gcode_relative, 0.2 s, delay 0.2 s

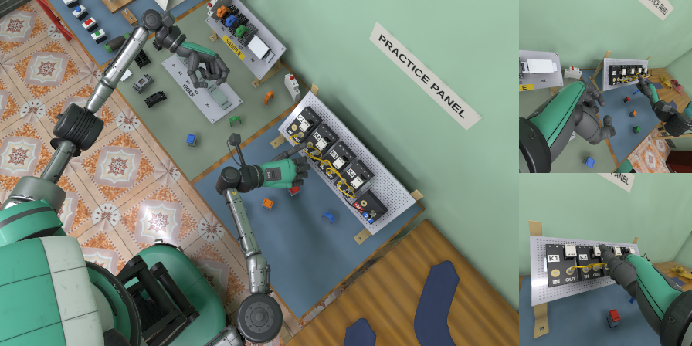R 678 -7 134, 60 5 -80, 62 -66 42, 0, tips 65 96 80, 22 55 80, 5 55 84, -12 51 79, -29 49 69. L 621 271 239, -37 -80 -47, -93 29 23, 12, tips 18 -28 106, 18 -66 108, 6 -44 74, -10 -40 66, -22 -39 60. Base. Camera 382 -212 1125, 19 23 -95, 77 -64 0

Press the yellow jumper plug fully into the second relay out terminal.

T1 G91 G1 X12.0 Y9.1 Z-1.0 A-0.2 B0.4 C0.2 S0.0
T2 G91 G1 X0.0 Y0.0 Z0.0 A0.0 B0.0 C0.0 S11.9
